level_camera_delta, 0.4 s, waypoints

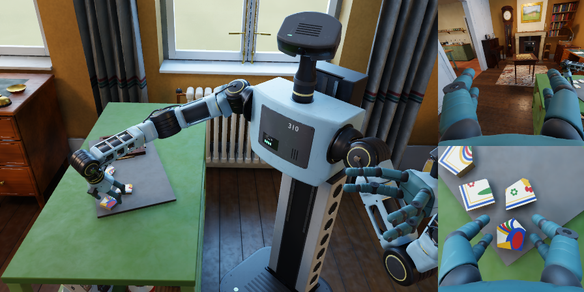R -367 830 957, 12 91 41, 96 -1 -26, 66, tips 19 -41 131, 19 41 131, -19 41 131, -19 -41 131. L 274 403 460, -98 7 -18, -18 7 98, 112, tips 19 66 131, 19 -66 131, -19 -66 131, -19 66 131. Base. Camera 1644, 1 54 84, 100 -2 0

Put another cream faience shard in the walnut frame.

R499510500499500500501t500500500i500501500m500501500r500499500 L500500500 B500500500
